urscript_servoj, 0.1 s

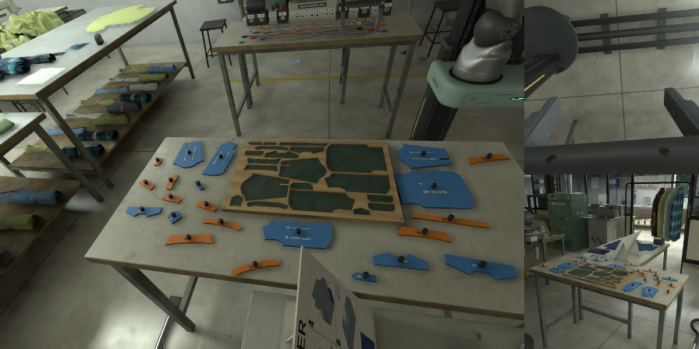R joints 76 8 -21 110 3 62 -98, 6 -424 265, 0 0 -100, 0 -100 0, 110. Torso joints 522. Base. Camera 1103 -547 616, -68 -21 -71, -18 98 -12
servoj([1.3202, 0.1467, -0.3629, 1.9188, 0.0586, 1.0862, -1.7068])
rq_move(0)
set_torso([0.522])
set_base([0.000, 0.000, 0.0000])

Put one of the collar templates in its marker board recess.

rq_move(93)
